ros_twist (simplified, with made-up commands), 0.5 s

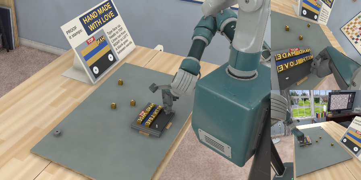R 376 -105 63, 3 0 -100, 84 -53 3, 11, tips 16 27 125, 16 62 126, 7 44 67, -10 41 60, -21 40 54. Camera -283 707 885, 59 -57 -58, -70 -72 0

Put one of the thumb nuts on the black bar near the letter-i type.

twist: {linear: {x: 0.002, y: 0.000, z: -0.020}, angular: {x: 0.00, y: 0.00, z: 0.00}}
gripper: {position: 0.000}
thumb: {thumb_x: -0.001, thumb_y: 0.004, thumb_z: 0.000}
index: {index_x: 0.000, index_y: -0.005, index_z: -0.002}
middle: {middle_x: -0.002, middle_y: 0.000, middle_z: 0.000}
ring: {ring_x: 0.000, ring_y: 0.001, ring_z: 0.000}
little: {little_x: 0.000, little_y: 0.001, little_z: 0.000}
